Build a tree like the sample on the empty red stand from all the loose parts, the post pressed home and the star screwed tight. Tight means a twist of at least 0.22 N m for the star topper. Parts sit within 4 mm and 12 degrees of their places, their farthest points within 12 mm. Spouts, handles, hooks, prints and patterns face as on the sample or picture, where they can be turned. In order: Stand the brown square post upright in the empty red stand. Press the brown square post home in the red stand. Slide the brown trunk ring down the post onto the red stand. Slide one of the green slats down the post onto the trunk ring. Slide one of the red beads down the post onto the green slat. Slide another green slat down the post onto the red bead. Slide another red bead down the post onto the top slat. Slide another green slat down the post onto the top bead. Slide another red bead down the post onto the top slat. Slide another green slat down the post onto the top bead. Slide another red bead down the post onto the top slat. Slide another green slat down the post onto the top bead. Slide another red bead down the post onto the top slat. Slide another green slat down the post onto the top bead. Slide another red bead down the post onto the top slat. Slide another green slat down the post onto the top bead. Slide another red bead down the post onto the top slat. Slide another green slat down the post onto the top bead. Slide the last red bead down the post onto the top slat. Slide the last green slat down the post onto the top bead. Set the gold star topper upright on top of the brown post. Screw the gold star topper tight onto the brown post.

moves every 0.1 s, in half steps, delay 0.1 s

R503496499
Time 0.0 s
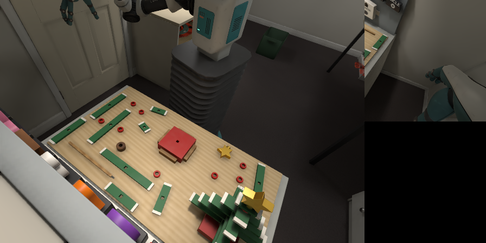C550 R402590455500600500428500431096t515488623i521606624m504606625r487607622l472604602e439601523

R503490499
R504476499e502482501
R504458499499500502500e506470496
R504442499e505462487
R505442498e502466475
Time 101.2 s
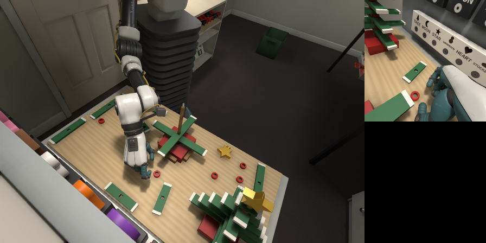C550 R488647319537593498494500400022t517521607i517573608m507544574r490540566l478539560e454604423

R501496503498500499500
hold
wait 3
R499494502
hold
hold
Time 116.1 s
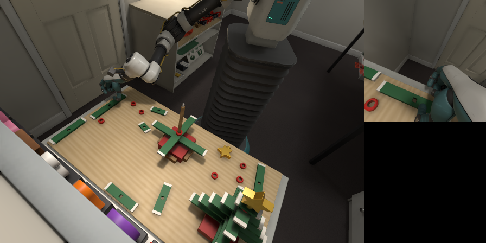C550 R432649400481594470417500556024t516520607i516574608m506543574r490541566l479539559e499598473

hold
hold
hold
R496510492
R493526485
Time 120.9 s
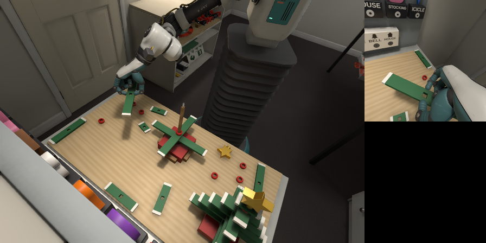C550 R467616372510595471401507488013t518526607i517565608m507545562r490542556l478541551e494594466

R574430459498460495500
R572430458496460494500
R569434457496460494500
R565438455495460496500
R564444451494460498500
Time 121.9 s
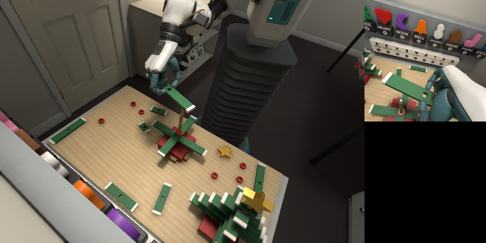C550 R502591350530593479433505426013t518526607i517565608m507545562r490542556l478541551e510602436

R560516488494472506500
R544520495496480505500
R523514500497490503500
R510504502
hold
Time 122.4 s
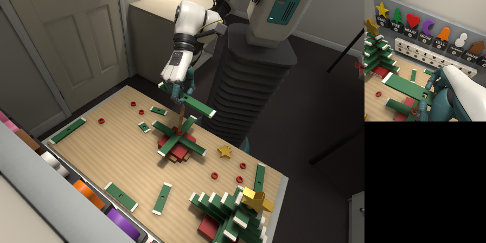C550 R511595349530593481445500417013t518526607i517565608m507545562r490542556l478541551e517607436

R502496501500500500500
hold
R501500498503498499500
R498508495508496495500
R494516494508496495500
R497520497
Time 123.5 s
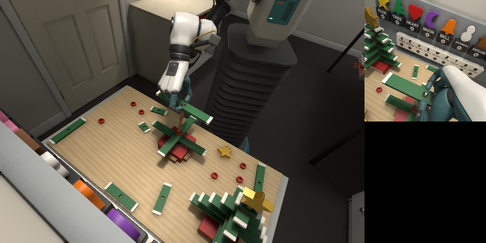C550 R510604347533593485447505415013t518527607i517565608m507545562r490542556l478541551e517609438

R501566503
R503572503
R503576503
R504576501
R502578501500500500500
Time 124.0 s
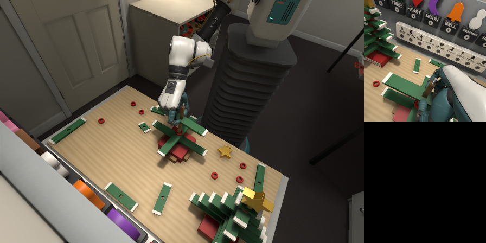C550 R510622348533593485447506415013t518527607i517565608m507545562r490542556l478541551e523615446

R501566503
R501540503
R504516501
R504504501
hold
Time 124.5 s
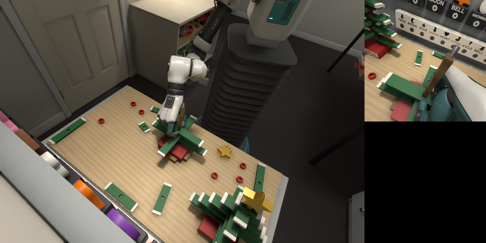C550 R510634347533593485447506415013t518527607i517565608m507545562r490542556l478541551e526617449

R501498503
hold
Rt499509496i502490496r500501500
Rt500503499i501497499
Rt500499500i500501500r500499500
Rt500496500i499503500r500499500
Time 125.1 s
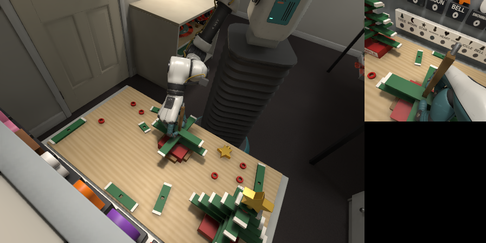C550 R510634348533593485447506415014t518526607i518565608m507545562r490542556l478541551e526617449

R502496501t499494500i499505500
Ri499508499m500499505r500499504l500499501
Rt499498499i499505499m500498507l501498505
Ri500502500m500499508r500499507l500499504
Rm500500506l500499503
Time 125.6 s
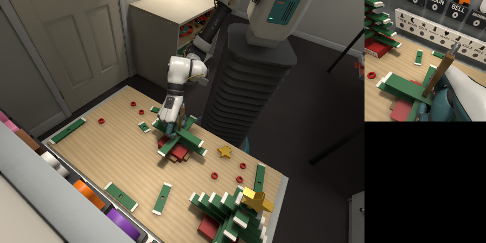C550 R510634348533593485447506415022t516521606i517573607m507543569r490541561l478540554e525617449

Rm500500504r500500504l500501503
R501492503m500500503r500500502l500500503
R490482509r500500502
R479472518l500500502
R471464528500502500500l501500501
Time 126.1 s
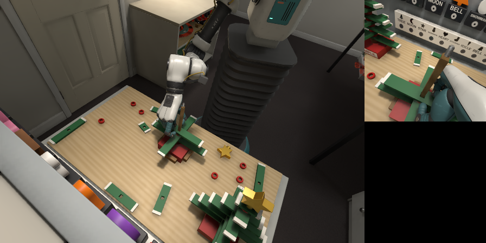C550 R508632349533593485447505415022t516521606i517573608m507543574r490540566l478540558e521615451

R471462539500506500500l501500501
R483472564497514501500
R503486586497522501500l500499501
R522498599498526499500
R531504598498524499500
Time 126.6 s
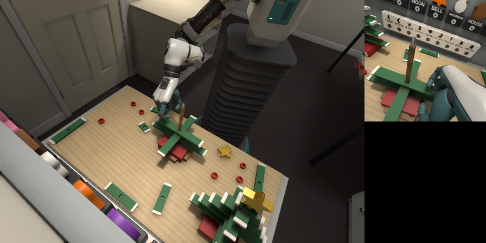C550 R505627366530593480435504424022t516521606i517573608m507543574r490540566l478539560e507607473

R533510593500522500500
R532512584501520498500
R528510565501516498500
R522508544501510498500
R513504522
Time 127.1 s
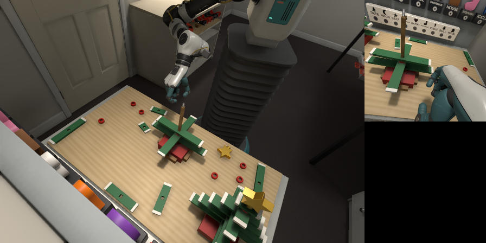C550 R511629386527593474424504435022t516521606i517573608m507543574r490540566l478539560e499592493

hold
hold
hold
hold
hold
R504500495
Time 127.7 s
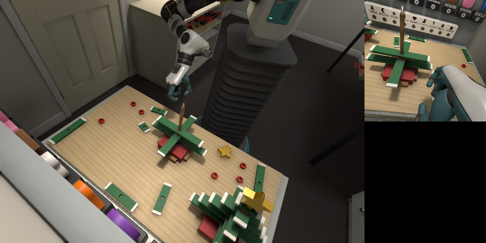C550 R511630387527593475424504435022t516521606i517573608m507543574r490540566l478539560e497589494

hold
R504500495
hold
hold
hold
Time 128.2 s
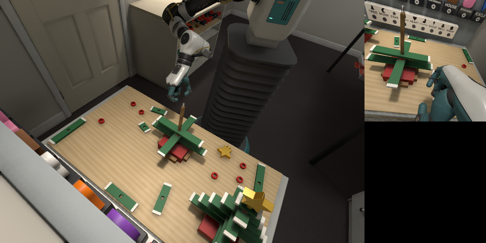C550 R511630386527593475424504435022t516521606i517573608m507543574r490540566l478539560e499592494

B500502500
B502508500
B504518501
R508498495 B507528501
B509537501
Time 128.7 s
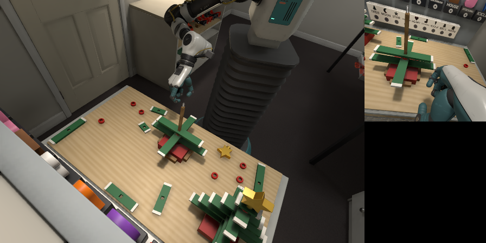C550 R517630384527593475424505435022t516521606i517573608m507543574r490540566l478539560e506593491

B511546502
B513553502
B514558502
B515562502
B515564503
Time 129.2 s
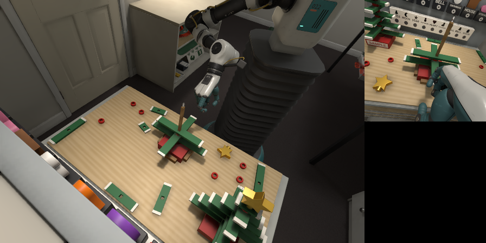C550 R547630372527593475425504434022t516521606i517573608m507543574r490540566l478539560e534592479

B515564502
B515565502
B515562502
B514559503
B513554502
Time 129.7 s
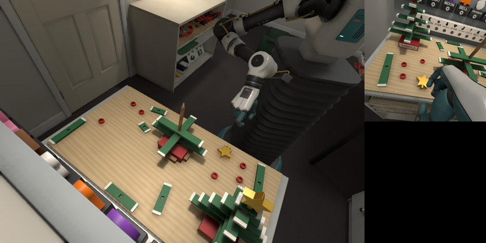C550 R581630358527593475425504434022t516521606i517573608m507543574r490540566l478539560e566592465

B511546502
B509538501
B507529501
B505520501
B502510501
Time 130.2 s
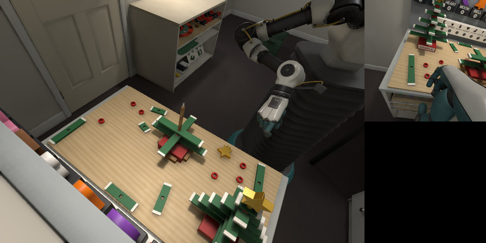C550 R600630350527593475425504433022t516521606i517573608m507543574r490540566l478539560e584591457

hold
hold
hold
hold
hold
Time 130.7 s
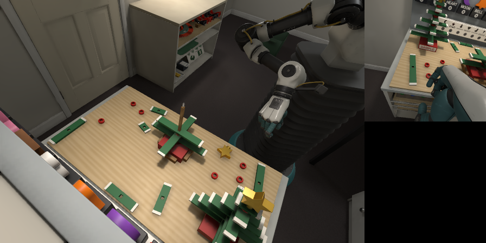C550 R600630350528593475426504433022t516521606i517573608m507543574r490540566l478539560e585592457

hold
hold
hold
R499500496
R490504488500504500500
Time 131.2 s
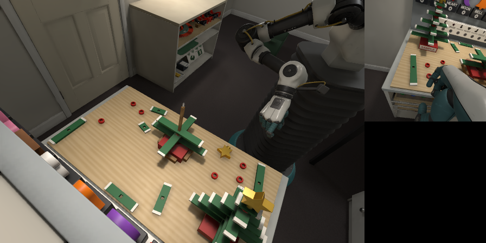C550 R600630350528593475426504433022t516521606i517573608m507543574r490540566l478539560e585592457

R475510476497506501500
R455518460497510501500
R440522449497514503500
R432526441497516503500
R431528439497516503500
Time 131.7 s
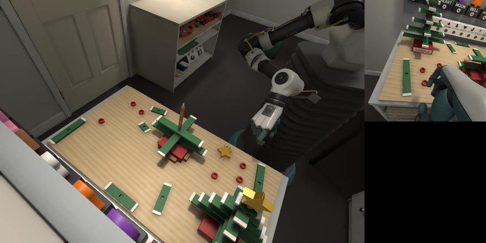C550 R588635340524593471420502441022t516521606i517573608m507543574r490540566l478539560e593603449

R431530437499516504500
R433530438499516504500
R438534437499516504500
R446534442499516504500
R463532455501512503500
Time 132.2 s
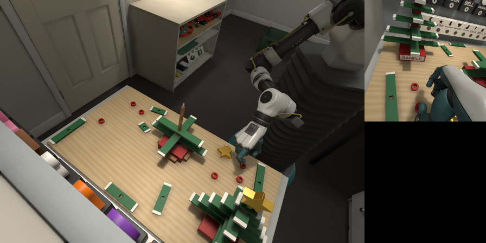C550 R571644324519593467413501452022t516521606i517573608m507543574r490540566l478539560e602613430

R477524468501510503500
R491512484
hold
hold
hold
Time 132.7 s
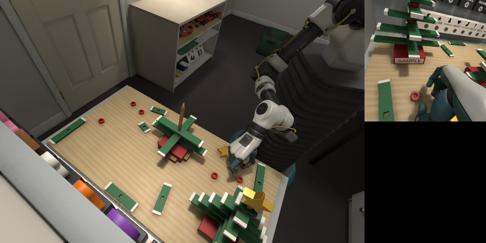C550 R568648319517593467411500455022t516521606i517573608m507543574r490540566l478539560e606615424

hold
hold
hold
R501496503
R501494503
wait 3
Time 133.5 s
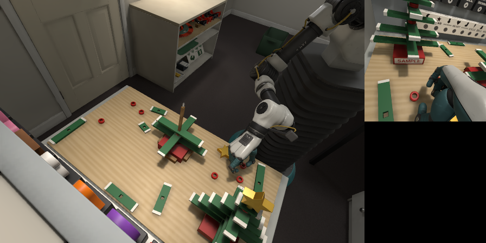C550 R568648320517593467411500455022t516521606i517573608m507543574r490540566l478539560e606615424

R504512489
R506526477
R506540470
R505544474
R505540485
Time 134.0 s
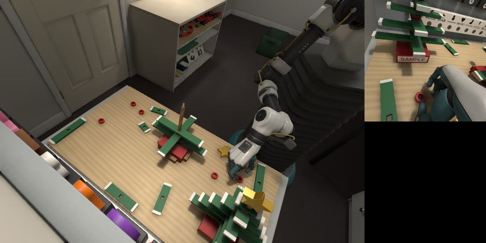C550 R569655315517593467411500455022t516521606i517573608m507543574r490540566l478539560e611617418

R503528497
R502514501
hold
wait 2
Rt501505500i501495500
hold
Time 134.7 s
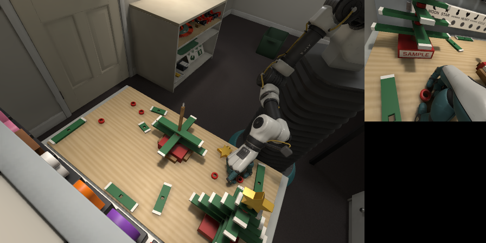C550 R569660314516593467411500455022t516521606i517572608m507543574r490540566l478539560e613618417

Ri500495500
Rt500502500i500495500
Ri500495500
Rt500502500i501495500
Rt501503500i501495500
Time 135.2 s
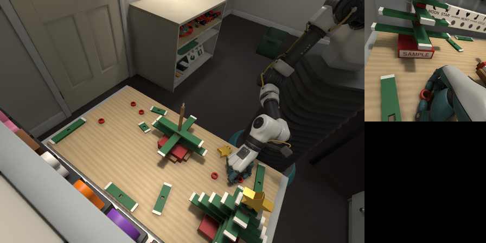C550 R569660314517593467411500455012t517527606i518564608m507543574r490540566l478539560e613618417

Rt500500499i500499500
Rt500502499i500497498m500500499r500500499l501500499
Rt500505498i501495497m500500497r500500497l501500497
Rt500507498i501493496
Rm500500497r500500497l501500497
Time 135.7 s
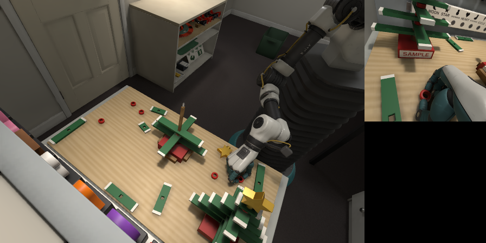C550 R569660314517593467411500455010t518528606i518562608m507543572r490540564l479539558e613618417

Rt500507497i501491496m500500497r500500497l501501497
R502494501m500500497
R502486501m500500497r500500497l500500498
R502472501i502490496m500500497l500500498
R494452504500506500500m500500497r500501497l500500498
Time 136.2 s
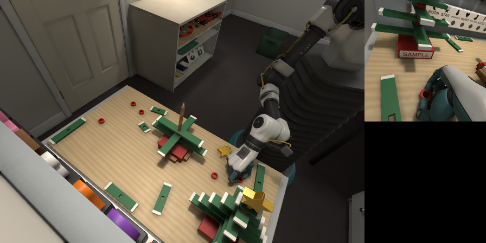C550 R569658314516593467411500455009t518529607i518563608m507544567r490540560l479539554e613618417

R481428510503516499500
R463414519505526498500m500501497r500501498l500501499
R451410525508532496500
R442412532508536496500
R436412536507536498500m500501499r499501499l500501499
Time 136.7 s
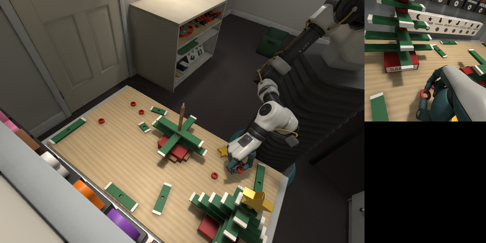C550 R561640318512594468404503473009t518529607i518563609m507545563r490541557l479540552e603612416

R436416541506536500500
R440416542506536500500
R443416547504536501500r500501499
R444416550504538501500
R445418552501538503500
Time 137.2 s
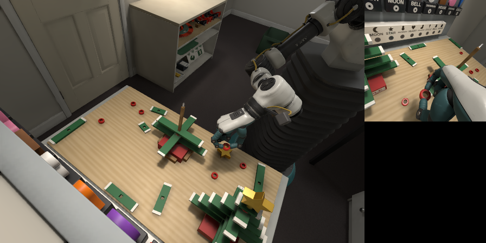C550 R544619329502595469400504505010t518529607i518563609m507545562r490542556l478541551e589600415

R446418555501538504500
R445420559498536506500
R440422559498536506500
R435434557496536505500
R427448550494536506500
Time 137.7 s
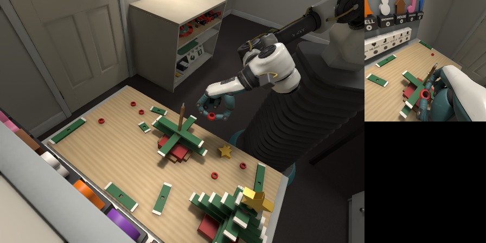C550 R528600343489595470407501537010t518529607i518563609m507545562r490543556l478541551e577585420

R430466541494530506500
R443482528496520505500
R462492516497512501500
R485498507
hold
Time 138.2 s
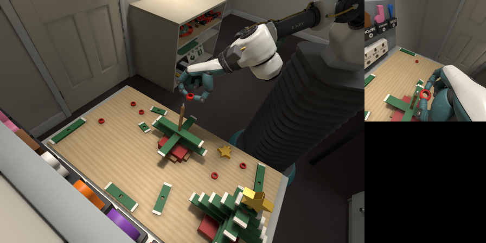C550 R513595350480593469417500555010t518529607i518563609m507545562r490543556l478541551e574579421

R504496501499500502500
hold
hold
R494500494
R486504486
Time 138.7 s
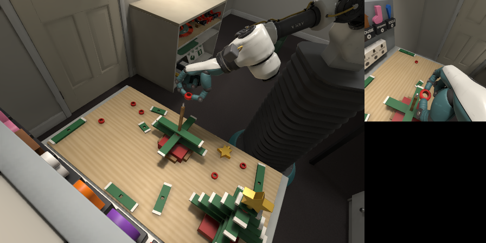C550 R513595350479593469417500555010t518529607i518563609m507545562r490543556l478541551e574580421

R486510484
R491514490
R497516497
R500518500
R501522503
